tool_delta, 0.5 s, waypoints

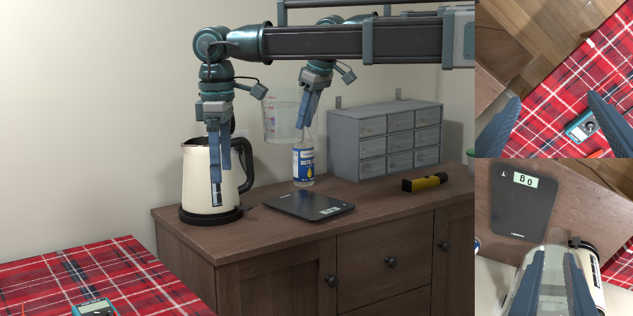R 152 296 1477, -25 94 22, -66 0 -75, 22. L -44 310 1121, 0 100 0, -18 0 -98, 80. Camera 563, -1 25 97, 100 5 0

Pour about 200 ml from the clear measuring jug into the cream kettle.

R493623513507519534479 L500500500
